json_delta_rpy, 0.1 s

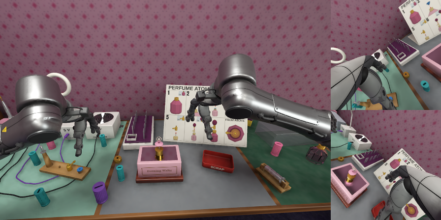R 586 -140 1014, 0 0 -100, 97 26 0, 104, tips 9 -10 133, 26 112 135, 6 113 135, -11 43 71. L 578 243 975, 0 0 -100, -100 0 0, 104, tips 9 10 133, 26 -112 135, 7 -113 135, -11 -43 72. Base. Camera 147 -4 1300, 89 -4 -44, -5 -100 0

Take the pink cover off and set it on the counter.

{"right": {"position": {"x": 0.5, "y": 13.1, "z": -0.9}, "grip": 0.96, "thumb": {"thumb_x": 0.5, "thumb_y": 2.9, "thumb_z": 0.5}, "index": {"index_x": 0.0, "index_y": -2.5, "index_z": 0.5}, "middle": {"middle_x": 0.0, "middle_y": -2.9, "middle_z": 0.0}}, "left": {"position": {"x": -0.2, "y": -0.6, "z": 0.2}, "grip": 0.96, "thumb": {"thumb_x": 0.5, "thumb_y": -2.9, "thumb_z": 0.5}, "index": {"index_x": 0.0, "index_y": 2.5, "index_z": 0.5}, "middle": {"middle_x": 0.0, "middle_y": 3.0, "middle_z": 0.0}}}
